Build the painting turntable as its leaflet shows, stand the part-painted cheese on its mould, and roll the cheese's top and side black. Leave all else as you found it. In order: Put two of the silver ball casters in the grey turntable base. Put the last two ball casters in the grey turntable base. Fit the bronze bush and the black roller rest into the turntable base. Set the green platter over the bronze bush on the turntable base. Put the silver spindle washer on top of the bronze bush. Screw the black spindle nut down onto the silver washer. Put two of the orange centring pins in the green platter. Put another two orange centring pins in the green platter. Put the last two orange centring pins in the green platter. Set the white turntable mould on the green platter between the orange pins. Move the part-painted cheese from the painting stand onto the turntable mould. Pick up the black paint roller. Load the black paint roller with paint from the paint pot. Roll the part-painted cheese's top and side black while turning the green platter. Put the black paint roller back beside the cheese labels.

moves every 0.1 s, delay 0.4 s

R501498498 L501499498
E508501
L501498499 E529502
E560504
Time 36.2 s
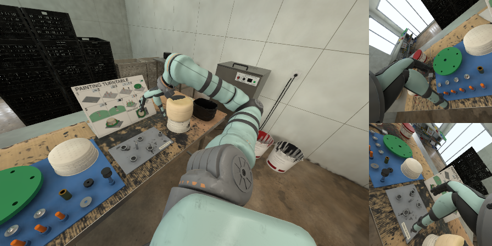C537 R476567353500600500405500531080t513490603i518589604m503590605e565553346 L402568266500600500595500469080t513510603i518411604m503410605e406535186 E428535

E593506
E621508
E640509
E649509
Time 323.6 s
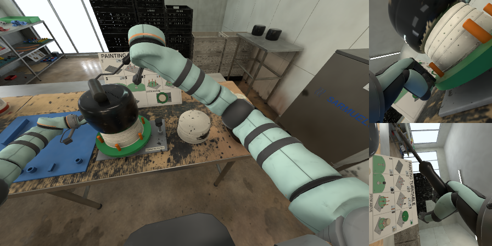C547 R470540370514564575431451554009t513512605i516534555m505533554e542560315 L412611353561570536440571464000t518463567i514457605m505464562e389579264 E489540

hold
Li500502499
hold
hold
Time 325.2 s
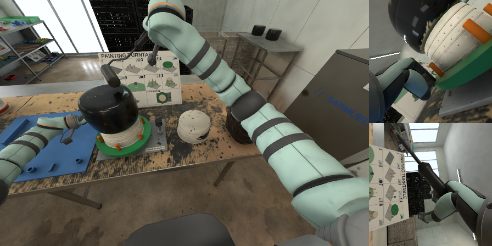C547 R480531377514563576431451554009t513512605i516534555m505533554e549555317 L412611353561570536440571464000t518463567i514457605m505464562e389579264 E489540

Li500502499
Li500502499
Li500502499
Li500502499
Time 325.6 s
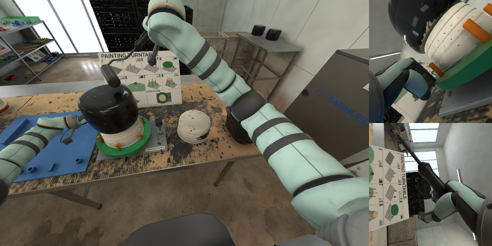C547 R480531377514563576431451554009t513512605i516534555m505533554e549555317 L412611353561570536440571464000t518463567i514457605m505464562e389579264 E489540

Li500502499
Li500502499
Li500502499
Li500502499
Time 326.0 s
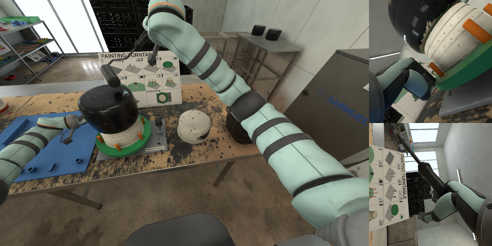C547 R480531377514563576431451554009t513512605i516534555m505533554e549555317 L412611353561570536440571464000t518463567i514457605m505464562e389579264 E489540

Li500502499
Li500502499
Li500502499
Li500502499
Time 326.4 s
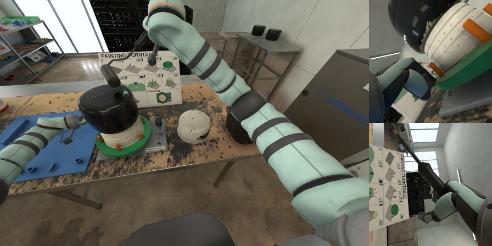C547 R480531377514563576431451554009t513512605i516534555m505533554e549555317 L412611353561570536440571464000t518463567i514457605m505464562e389579264 E489540

hold
hold
hold
hold
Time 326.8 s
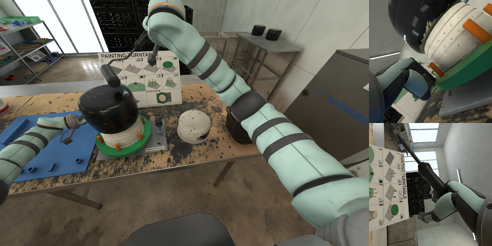C547 R480531377514563576431451554009t513512605i516534555m505533554e549555317 L412611353561570536440571464000t518463567i514457605m505464562e389579264 E489540

hold
hold
hold
hold
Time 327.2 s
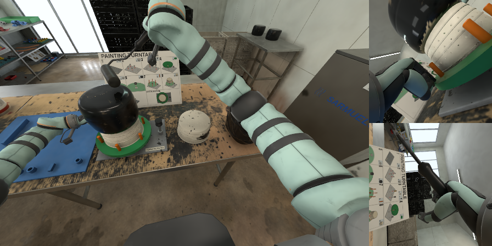C547 R480531377514563576431451554009t513512605i516534555m505533554e549555317 L412611353561570536440571464000t518463567i514457605m505464562e389579264 E489540

R536495506501501499500e528501502 L501501498
R571493511501501497500e556505502 L500498498
R589506508500504500500e567517495 L500495499
R592524502499508505500 L498492498
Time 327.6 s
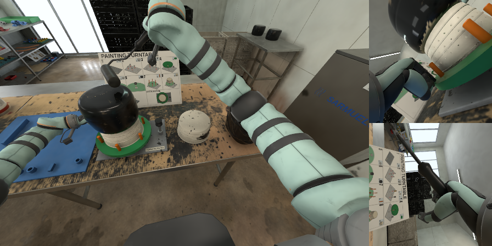C547 R480531377514563576431451554009t513512605i516534555m505533554e549555317 L412611353561570536440571464000t518463567i514457605m505464562e389579264 E489540

R592546494498512510500 L495490495i500500499
R592565486496515514500 L493490491i500499500
R591573481495517516500 L491489489i500499500
R588573482495518516500 L489489487i500499500
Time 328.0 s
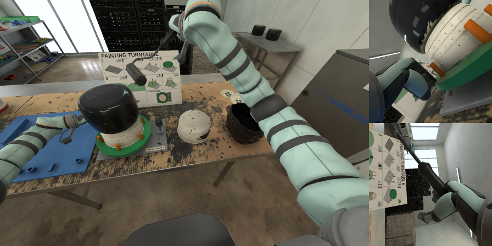C547 R504532380517562576432452555009t513512605i516534555m505533554e568559316 L412610353561571536439571464000t518463567i514459605m505464562e389578263 E489540

R585562493496516514500 L486489484i500499500
R582548505496514512500 L484488482i500498501
R579535516497512509500 L481487479
R577527523498510508500 L478487477i500499500
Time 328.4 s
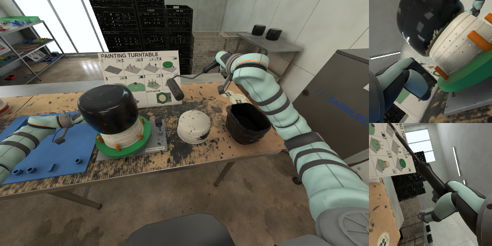C547 R544558375519569570454443568009t513512605i516534555m505533554e599581297 L409607350561571536439571464000t518463568i515462604m505464562e385577260 E489540

R575524525498510507500 L477486476i499499500
R575522525498510507500 L479487477
R574522525498510507500 L488491485i500499500
R572525524499510507500 Li500499501
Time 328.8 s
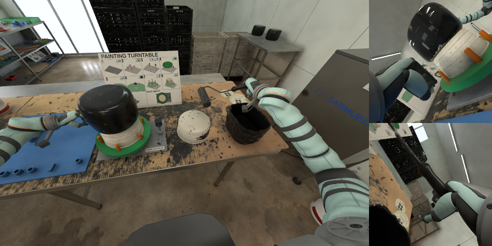C547 R583582378519576562482441579009t513512605i516534555m505533554e616589274 L400601342561571536439571464000t518463568i515461604m505464562e378573251 E489540

R563538518499510507500 L500499499
R550552509499510507500
R527561498499508506500
R508563489499506505500
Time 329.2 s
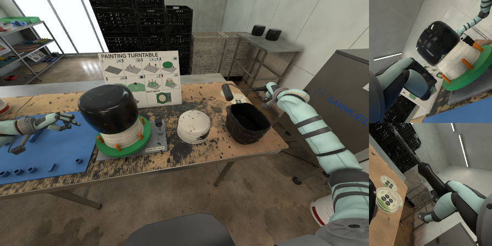C547 R615593390518581556500443582009t513512605i516534555m505533554e618585275 L393597335561571536439571464000t518463567i515460604m505464562e375570246 E489540

R500553488500505503500
R499540492500503501500
R499527496
R499519498
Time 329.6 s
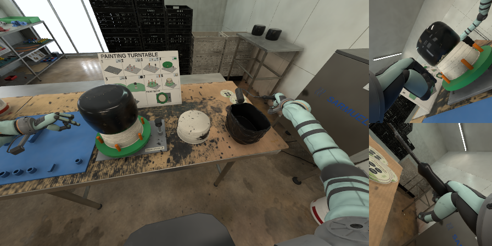C547 R632613393517583553514445582009t513512605i516534555m505533554e614588277 L392598335561571536439571464000t518463567i515459605m505464562e374570246 E489540

R499509499
R500501499
hold
hold
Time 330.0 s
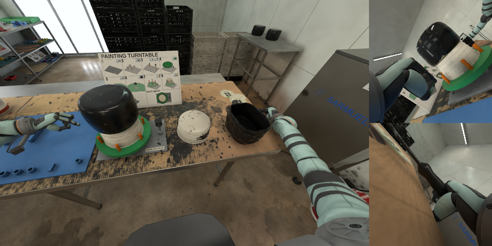C547 R632633390517584552519446582009t513512605i516534555m505533554e607598277 L393598335561571536439571464000t518463567i515459605m505464562e375570246 E489540

hold
Ri501501499m500501500
R500499499500499500500i500501500m500501500
R500499499500498500500t500499500m500501500
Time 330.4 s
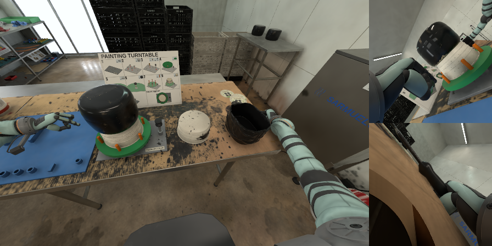C547 R632635390517584552519446582009t513512605i516534555m505533554e607598277 L393598335561571536439571464000t518463567i515459605m505464562e375570246 E489540

R500498499501498500500i500501500m500501500
Rt500501500
R501499498500498500500t500502500
Ri501502523m499503522
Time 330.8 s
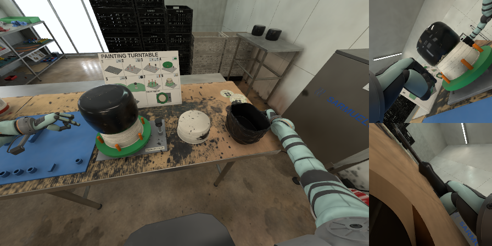C547 R632635390516584552519446582009t513512605i517534556m505533555e607597277 L393598335561571536439571464000t518463567i515459605m505464562e375570246 E489540

R500498498499498500500i502520544m499524544
R499494498496498501500t501500500i503536545m499542547
R499489497493499502500t500499500i501533526m499529527
R499485495489499503500i500516507m499514507
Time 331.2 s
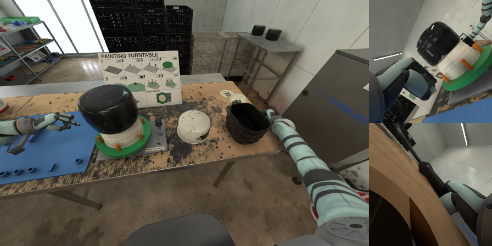C547 R632635390515584553516445582008t513513605i517534558m505532557e609595277 L393598335561571536439571464000t518463567i515459605m505464562e375570246 E489540

R498484494486499504500m500501500
R498483493485499505500i499500500m500502501
R499482493484499505500i499501500
R498481493484498504500
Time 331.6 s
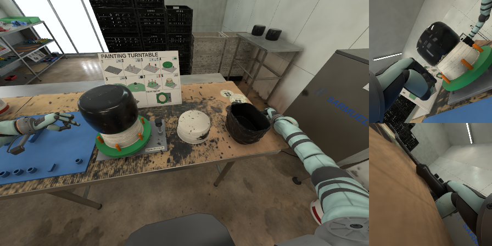C547 R632634389513587548516451585037t513513605i519562605m504564604e613591277 L393598335561571536439571464000t518463567i515459605m505464562e375570246 E489540

R498483494485498504500i500501500m500501500e500479512
R498488496491499503500
Rm500501500
Ri500501500
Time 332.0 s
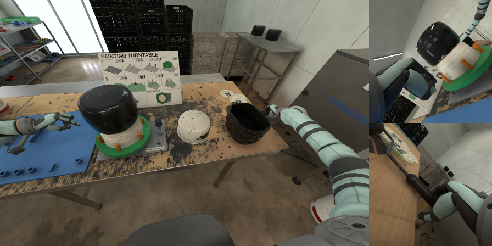C547 R631627386506597525517474595040t512512605i518565605m503565605e618577281 L393598335561571536439571464000t518463567i515459605m505464562e375570246 E489540

hold
hold
hold
R499498499
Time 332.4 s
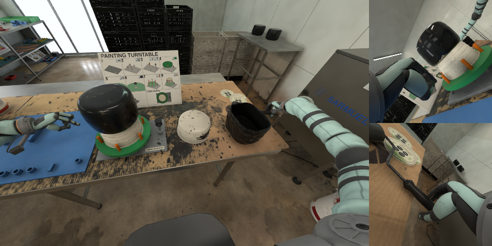C547 R631623384502599514516486598041t512512605i518566605m503566605e619573282 L393597334561571536439571464000t518463567i515459605m505464562e375570246 E489540

R499498498
R499498498
hold
hold
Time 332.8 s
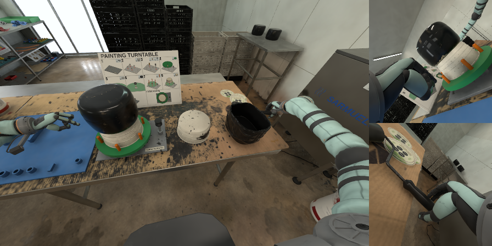C547 R631623384502599514517486598041t512512605i518567605m503567605e618573282 L393597334561571536439571464000t518463567i515459605m505464562e375570246 E489540

hold
hold
hold
hold
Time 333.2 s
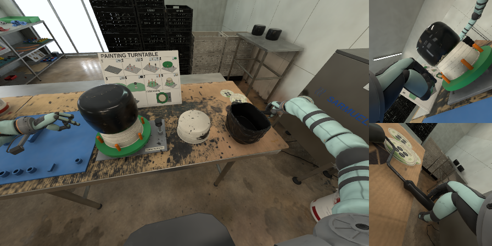C547 R630623384502599514517486598041t512512605i518567605m503567605e619573282 L393597334561571536439571464000t518463567i515459605m505464562e375570246 E489540

Rt500504500i500497500m500496500
R500498499t500510500i500491500m500491500
R500498499500501500500t500512500i500488500m500488500
Rt500512500i500489500m500488500
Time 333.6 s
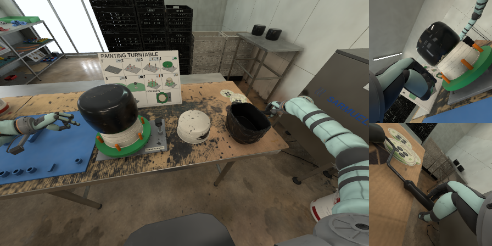C547 R630623384502599514517486598041t512512605i518567605m503567605e619573282 L393597334561571536439571464000t518463567i515459605m505464562e375570246 E489540

R500498499t500505500i500494500m500495500
R499498500500499501500t501504499i500499500m500499500
R492496501500499503500t501508497i500498499m500499499
R483494502501498506500t501509497i500497499
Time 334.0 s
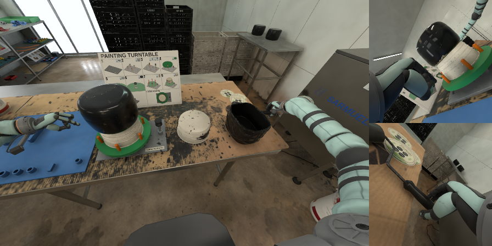C547 R630623384502599514517486597027t512520605i518559605m503559605e619573282 L393597334561571536439571464000t518463567i515459605m505464562e375570246 E489540

R476494504502497509500t501509497i500494498m500495498
R471496505502496511500t500508498
R469498505502495512500
R470499505502495512500
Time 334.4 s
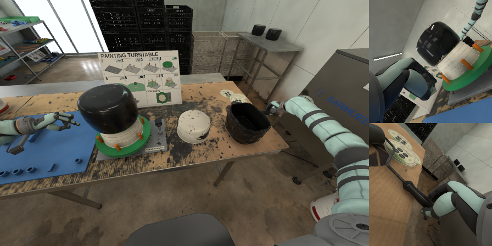C547 R629622384500599514517486598018t513524604i518555605m503555606e618573283 L393597334561571536439571464000t518463567i515459605m505464562e375570246 E489540

R470499505501495512500
R471498505501496512500
R476498504502496510500
R482499502501497507500
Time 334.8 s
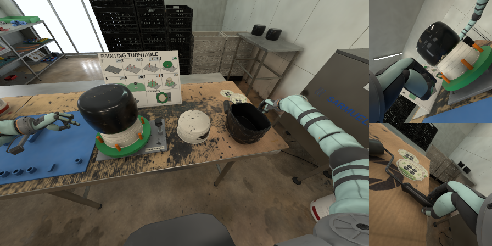C547 R615621387482597516513486598016t513525604i518554605m503554605e615577284 L393597334561571536439571464000t518463567i515459605m505464562e375570246 E489540

R490498500501499504500
R497498499m500499500
hold
hold
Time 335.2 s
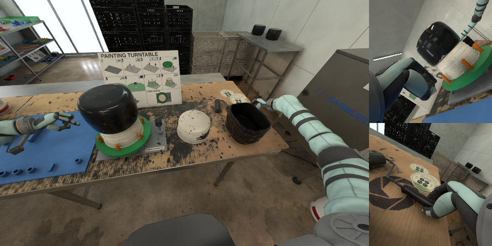C547 R604621390467593516509486599015t513526604i518554605m503553604e613579286 L393597334561571536439571464000t518463567i515459605m505464562e375570246 E489540

hold
R500499499500499500500t500504499i500497499m500499500
R500499499500498500500t500499500i500499500m500500499
R500498499500498500500i500501500m500501500
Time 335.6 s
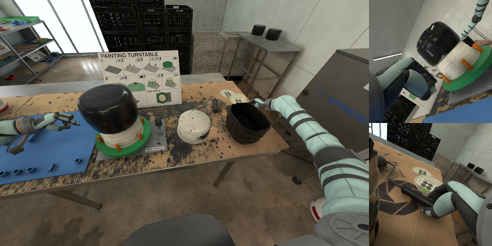C547 R601621390464592517509485599015t513526604i518554605m503553605e612580287 L393597334561571536439571464000t518463567i515459605m505464562e375570246 E489540

R500496499t500498500i500502500m500502500
R500490498t500498500i500502500m500503500
R500483498t500497500i500503500m500504500
R502477497500501500500t500491500i500508500m500510500
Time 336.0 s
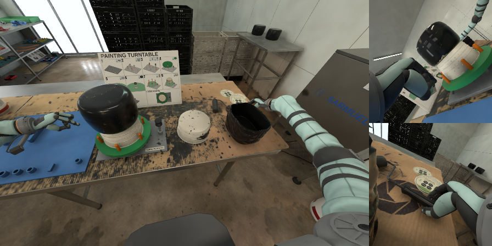C547 R601622390463592516507486599016t513525604i518555605m503553604e611580287 L393597334561571536439571464000t518463567i515459605m505464562e375570246 E489540

R505473495500502500500t500484500i500514500m500514500
R509467492t500487500i500511500
R513461489t500492500
R517458486m500503500
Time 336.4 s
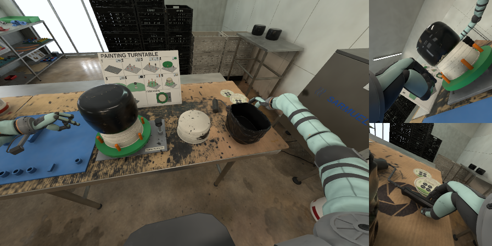C547 R601617390463592516507486599023t513522604i518558605m503557605e613577287 L393597334561571536439571464000t518463567i515459605m505464562e375570246 E489540

R517460486
R511475491
hold
hold
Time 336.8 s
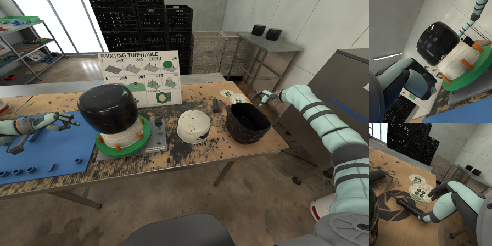C547 R606602387464592516508486599048t513508604i518570605m503570605e620570282 L393597334561571536439571464000t518463567i515459605m505464562e375570246 E489540

hold
hold
hold
hold
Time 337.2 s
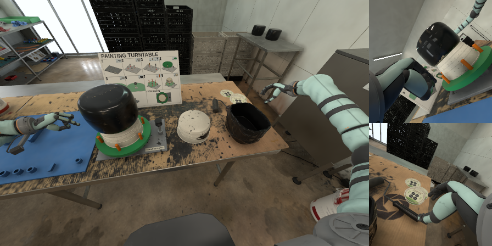C547 R610594384464592516508486599049t513508604i518570605m503570605e622566281 L393597335561571536439571464000t518463567i515459605m505464562e375570246 E489540

hold
hold
hold
hold
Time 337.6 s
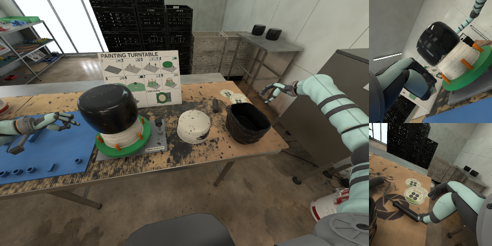C547 R610594384464592516508486599049t513508604i518570605m503570605e622566281 L393597334561571536439571464000t518463567i515459605m505464562e375570246 E489540

hold
hold
hold
hold
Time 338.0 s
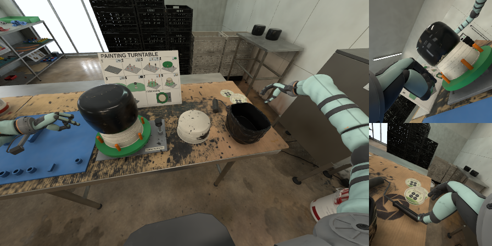C547 R610594384464592516508486599049t513508604i518570605m503570605e621566281 L393597334561571536439571464000t518463567i515459605m505464562e375570246 E489540

hold
hold
hold
hold
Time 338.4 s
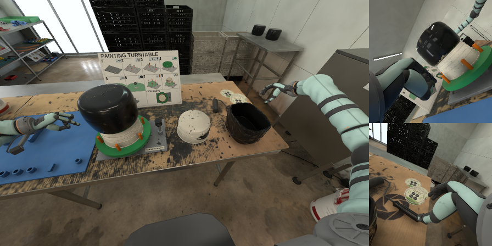C547 R610594384464592516508486599049t513508604i518570605m503570605e621566281 L393597334561571536439571464000t518463567i515459605m505464562e375570246 E489540

hold
hold
hold
hold
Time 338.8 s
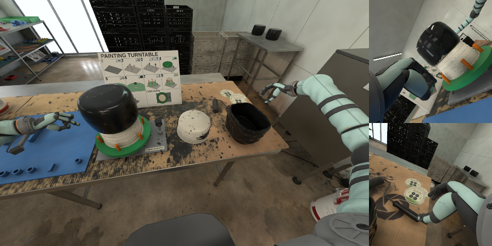C547 R610594384464592516508486599049t513508604i518570605m503570605e621566281 L393597334561571536439571464000t518463567i515459605m505464562e375570246 E489540

hold
hold
hold
hold
